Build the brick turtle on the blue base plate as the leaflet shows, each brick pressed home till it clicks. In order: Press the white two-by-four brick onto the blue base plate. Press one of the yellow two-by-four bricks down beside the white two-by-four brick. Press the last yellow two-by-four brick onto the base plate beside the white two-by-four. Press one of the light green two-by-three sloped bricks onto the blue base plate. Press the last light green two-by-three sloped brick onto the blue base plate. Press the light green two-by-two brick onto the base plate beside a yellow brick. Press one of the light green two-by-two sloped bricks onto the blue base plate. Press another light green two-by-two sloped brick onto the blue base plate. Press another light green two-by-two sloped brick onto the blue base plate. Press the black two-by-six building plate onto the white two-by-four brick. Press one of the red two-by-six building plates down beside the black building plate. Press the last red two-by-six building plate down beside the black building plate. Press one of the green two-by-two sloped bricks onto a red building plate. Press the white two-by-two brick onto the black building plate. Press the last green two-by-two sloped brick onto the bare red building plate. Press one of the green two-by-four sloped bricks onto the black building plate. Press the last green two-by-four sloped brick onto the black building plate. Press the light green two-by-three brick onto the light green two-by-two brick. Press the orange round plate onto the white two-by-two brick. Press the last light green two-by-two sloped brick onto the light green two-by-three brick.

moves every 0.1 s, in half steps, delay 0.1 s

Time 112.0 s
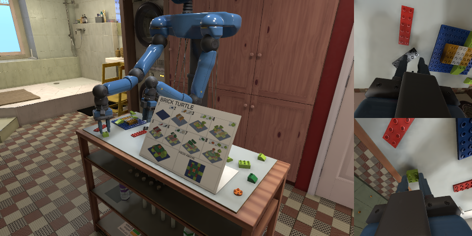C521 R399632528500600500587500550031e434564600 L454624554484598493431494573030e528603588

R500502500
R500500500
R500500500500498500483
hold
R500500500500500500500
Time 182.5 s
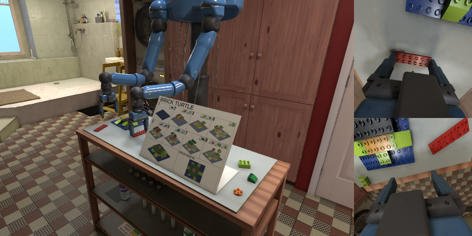C521 R389624586500600501429501430094e444572643 L445635535500600500572500569089e514569576

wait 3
L500494500
L499486502
L499474506
L496466512
L489462526
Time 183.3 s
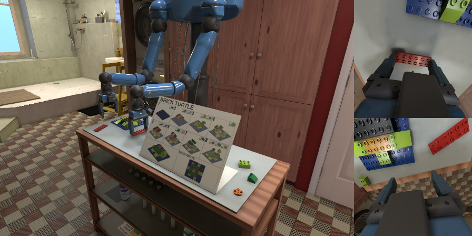C521 R389624586500600501429501430094e444572643 L445632535500600500572500569089e514569576

L480460544
L471464566
L463472582
L458484593
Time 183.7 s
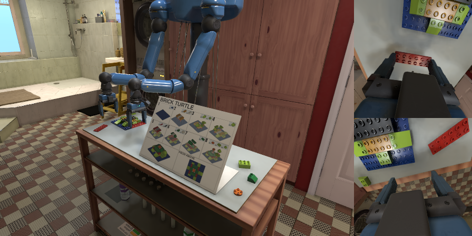C521 R389624586500600501429501430094e444572643 L441624545500600499572500570089e513570580

L457494595
L463504582
L472508564
L483508543
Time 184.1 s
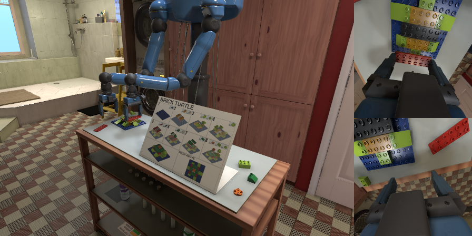C521 R389624586500600501429501430094e444572643 L433622562500600499572500569089e509569586

L490508524
L495508511
L498504504
hold
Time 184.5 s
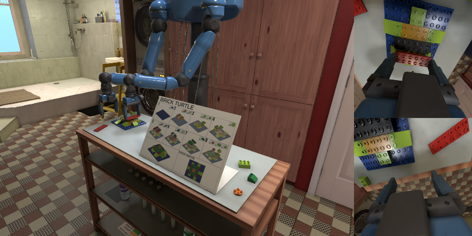C521 R389624586500600501429501430094e444572643 L430624571500600500572500569089e508568588

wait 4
L500500500
hold
hold
L497502492
L496506487500498500500
L497510492
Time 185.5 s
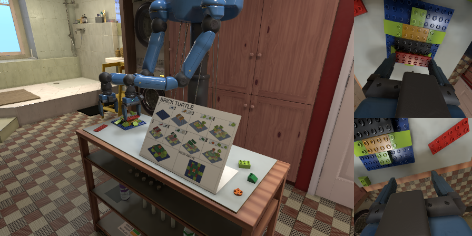C521 R389624586500600501429501430094e444572643 L429625570500600500572500569089e507568588

L499512497
L499510502
L499508502
L499504502
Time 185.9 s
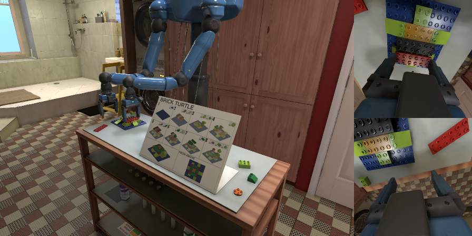C521 R389624586500600501429501430094e444572643 L429627569500600500571500570089e507568587

L499502502
L499502502
L500506500
L502514501
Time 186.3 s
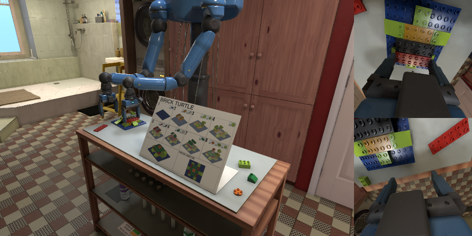C521 R389624586500600501429501430094e444572643 L428628570500600500571500570089e506568588

L504526500
L507538499
L509548500
L509546500
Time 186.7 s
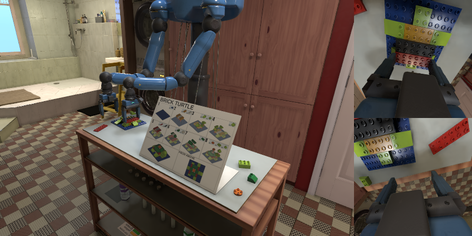C521 R390623586500600500429500430094e444572643 L428629570499600499571501570089e506567587

hold
hold
hold
L504524500
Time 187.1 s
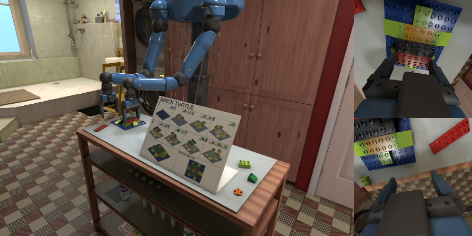C521 R390624586500600500429500430094e444572643 L428629570499600500571500570089e506567587

R496502496500502500500 L502506501498500499510
R495500493500510500500 L502500501
R498498490500524500500
R498498481500546500500
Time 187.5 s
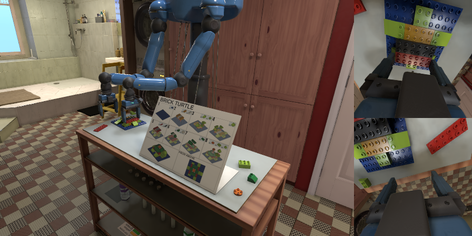C521 R389624585500600500425500434094e444573642 L428629569500600500571500570094e507568588

R497500474500568500500
R495502466500586500500
R491502460500596500500
R491500460500602500500 L499492497
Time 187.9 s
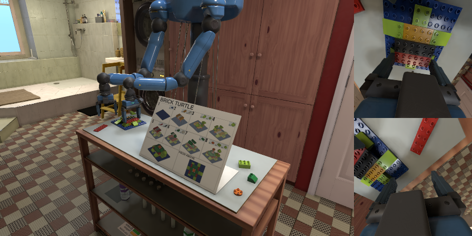C521 R388624579500600501401500484094e442570638 L429629570500600499571501570094e507568588

R493500461500602500500 L504484496
R494500459498602499500 L522478487
R494500459498602499500 L542476474500500500460
R493500461499602502500 L566482457500500500460
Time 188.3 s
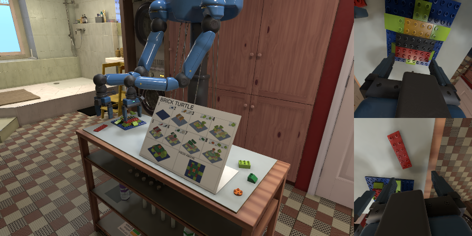C521 R386624569501600500418501558094e438566631 L432625567500600499571501570094e509569587

R493500461500604500500 L588492444500500500460
R494500459500602500500 L600500438500500500460
R494500459500600500500 L598506437501500498460
R493502465500592500500 L581508449501500498470
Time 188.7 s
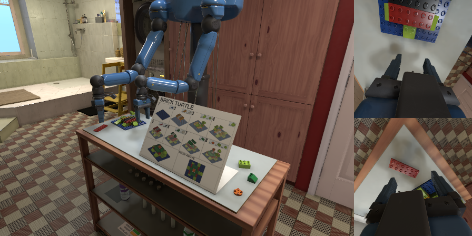C521 R385624562501600500473500596094e434560624 L448624557499600499571501570060e523574587

R493506470499578502500 L559508462
R495512479499554502500 L533508479
R498514490500532500500 L515506492
R500512496500514500500 L504502497
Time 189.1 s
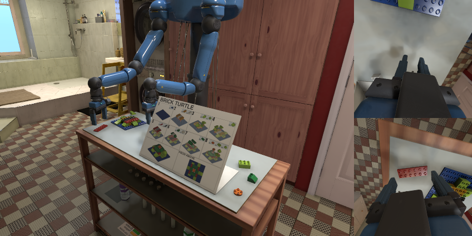C521 R383626555500600500533500594094e431554618 L462626548500600500571500570030e531577587

R499508497
hold
R500500500498500499500
hold
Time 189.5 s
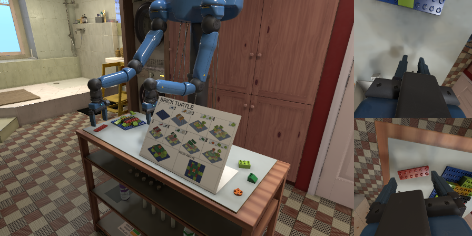C521 R383628554500600500536500593094e430553617 L462626548500600500571500570030e531577587

hold
hold
R502508501
R504520502
R504526500
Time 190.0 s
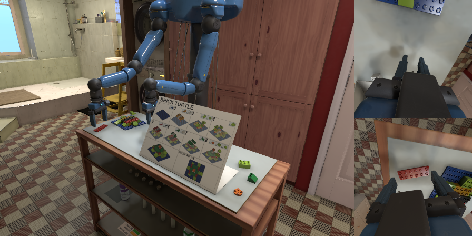C521 R383629554500600499536501593094e430553617 L462626548500600500571500570030e531577587

R503528499
R502524501
R502516501
R500506500
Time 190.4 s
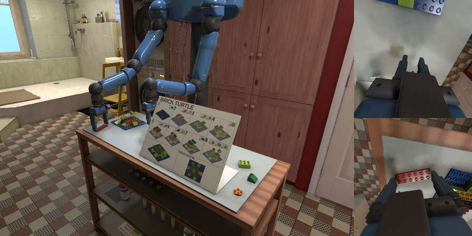C521 R384635554500600499536500593094e429552616 L462626548500600500571500570030e531577587

hold
hold
R500500500500500500483
hold
hold
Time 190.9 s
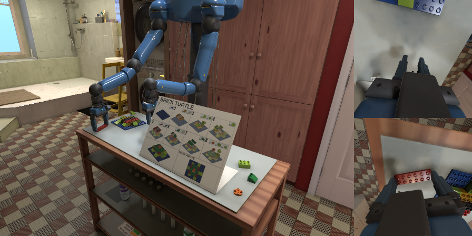C521 R384635554500600500536500593094e429551615 L462626548500600500571500570030e531577587

hold
hold
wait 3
R500494500
R500488500
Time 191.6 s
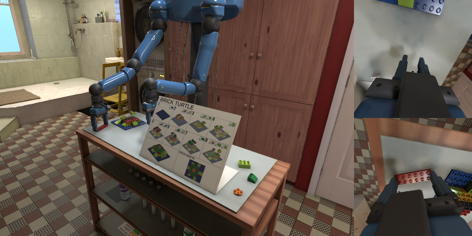C521 R384635554500600500536500593089e429551615 L462626548500600500571500570030e531577587

R500476500
R503466504
R514460512500504500500
R526458520500510500500
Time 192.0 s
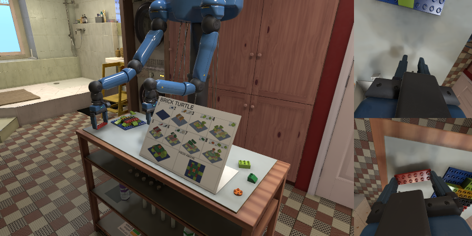C521 R384631555500600499536500593089e431554617 L462626548500600500571500570030e531577587

R541464534500516500500
R555470546500520500500
R572480558502526501500
R581490565503530499500
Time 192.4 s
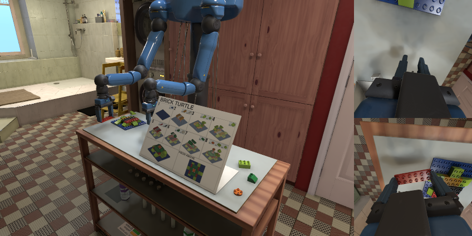C521 R392622561500600499546501589089e439564627 L462626548500600500571500570030e531577587

R582500568501530498500
R576506563501528498500
R563510549501522498500
R547512537501518498500
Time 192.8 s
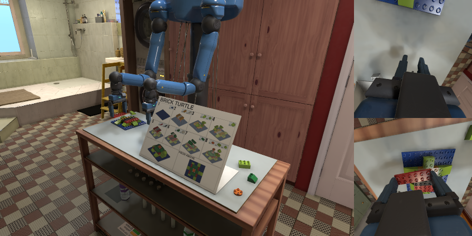C521 R410621575500600499565501576089e452574642 L462626548500600500571500570030e531577587

R529512523500512500500
R516510513500506500500
R508508506
R502504501
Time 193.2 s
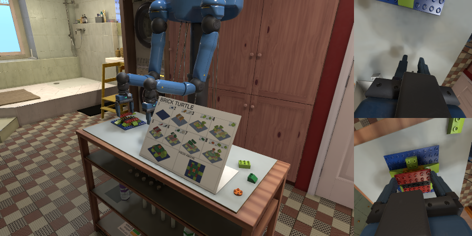C521 R417624581500600499572501570089e458577649 L462626548500600500571500570030e531577587

R500502500
hold
hold
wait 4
R500510500
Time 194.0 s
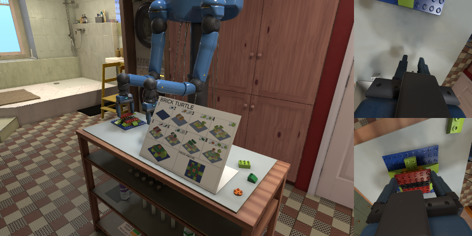C521 R417625581500600499572500570089e458577650 L462626548500600500571500570030e531577587

R503518499500502500500
R503516499
R501508498
hold
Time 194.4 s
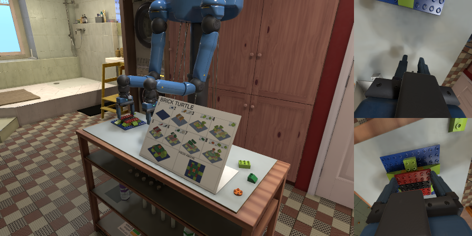C521 R417628581500600499572500569089e458577650 L462626548500600500571500570030e531577587

R503502499
R503502499
R502506501
R501514503
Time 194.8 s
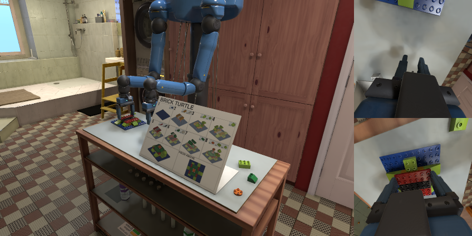C521 R417628581500600499572501569089e458577650 L462626548500600500571500570030e531577587

R500526504
R502536505
R501546507
R501548507
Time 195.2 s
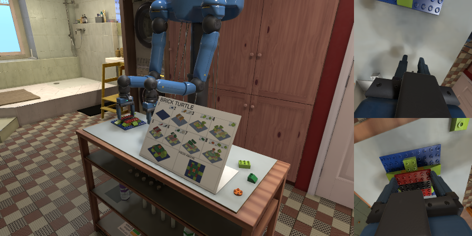C521 R417629581499600499572502569089e458577650 L463625548500600500571500570030e531577587

hold
hold
hold
R503546508
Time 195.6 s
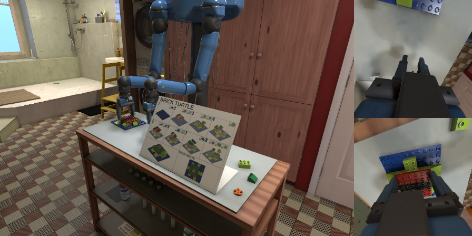C521 R417629581499600499572502569089e458577650 L463626548500600500571500570030e532577587

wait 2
R501546507504500496500
R501546507508500493500
R501544507506500501500
R501544507504500506500
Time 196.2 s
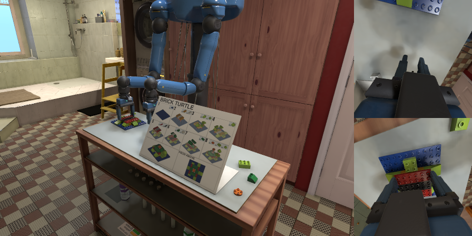C521 R417629581500600500572500569089e457577649 L463625548500600500571500570030e531577587

R503544508499500506500
R503544508493500505500
R501544507491500500500
R501544507494500495500
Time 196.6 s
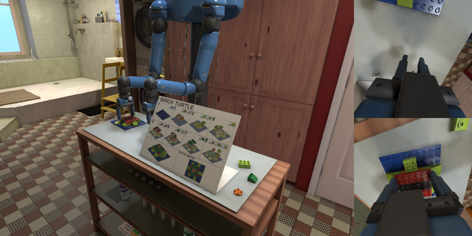C521 R417629581500600500572500569089e458577649 L463626548500600500571500570030e531577587

R501544507500500496500
R501544507506500496500
R503544508505500498500
R503544508502500501500
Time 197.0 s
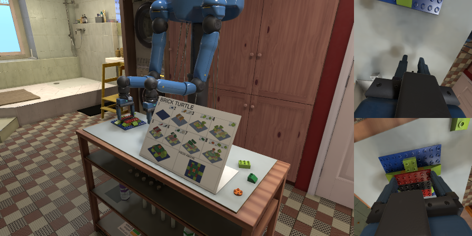C521 R417629581501600499572500569089e457577649 L463625548500600500571501570030e532577587

R503544508500500500500
hold
hold
R500524504 L508502488500502500500
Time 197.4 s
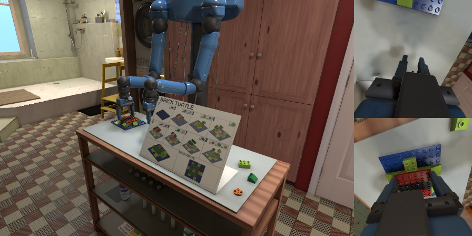C521 R417629581500600500572500569089e457577649 L463625548500600500571500570030e531577587

R499506502500500500510 L521502475500506500500
R500502500 L546502458500510500500
L572500442500514500500
L592498427500520500500
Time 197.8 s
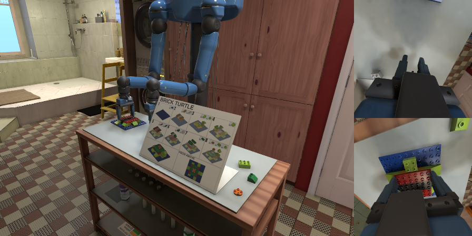C521 R417629581500600500572500569089e458577650 L466626544500600500574500568030e535578587

R502502501 L604498418500522500500
L606500412498522499500
R500500500 L606500412498522499500
R499494502 L605500414499522497500
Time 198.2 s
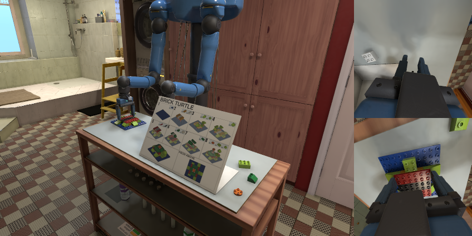C521 R418629581500600500572500569094e458577650 L487625528499600500583501556030e541578586

R502484505 L605500414499522497500
R511478523500498500500 L597504421498520499500
R520478546500496500460 L585506433498518499500
R532484574500492500460 L559508453498514499500
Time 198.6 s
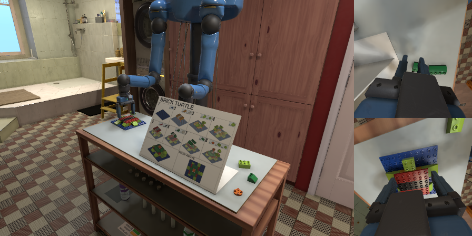C521 R418627582500600500572500570094e459577652 L510625509499600500591501542030e543578580

R541492597500490500460 L535510470498508499500
R547498613500488500460 L517510488
R548502615500488500460 L504506497
R544506605502490501473 L500504500
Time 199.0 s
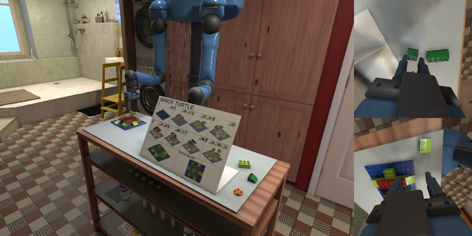C521 R427623603500600499566501575057e470579669 L522627500499600500594501534030e544577577

R539506589502492501500
R526504560501494498500
R514502534501496498500
R506502514
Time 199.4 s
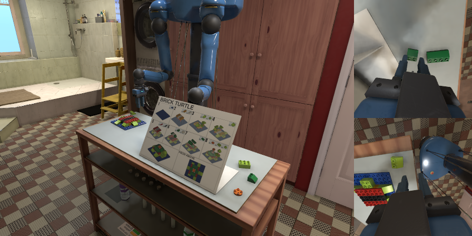C521 R435624622500600499561501579030e482577686 L522628500500600499594501534030e544577577

hold
hold
hold
hold
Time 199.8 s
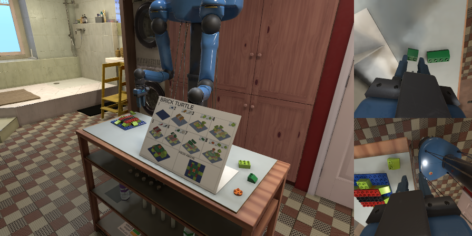C521 R436624624500600500561500579030e483576687 L522628500500600499594501534030e544577577

L498506499
L496512498
L496514498
L498516499
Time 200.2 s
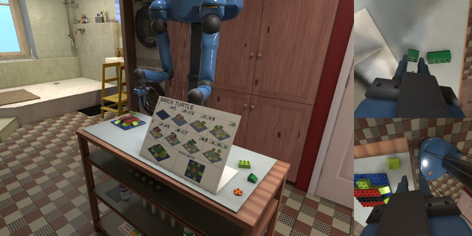C521 R436624624500600500561500579030e483576687 L521630500500600499594501534030e544577577

L500514500
L500508500
L500504500
hold
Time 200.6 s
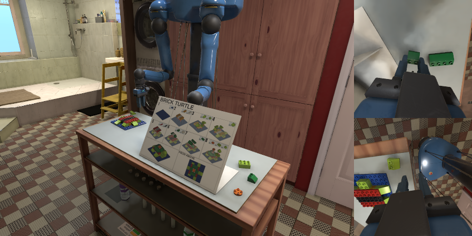C521 R436624624500600500561500579030e483576687 L521632500500600499594501534030e544577577

L500500500500500500483
hold
hold
hold
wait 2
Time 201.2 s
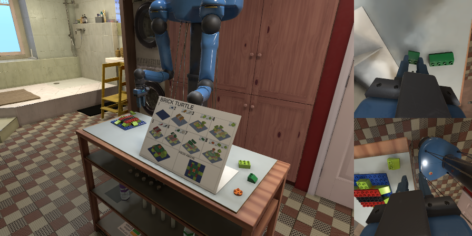C521 R436624624500600500561500579030e483576687 L521632500500600499594501534024e544577576

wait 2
L500494500
L499486502
L495478506
L487470512500498500500
L471466521500496500500
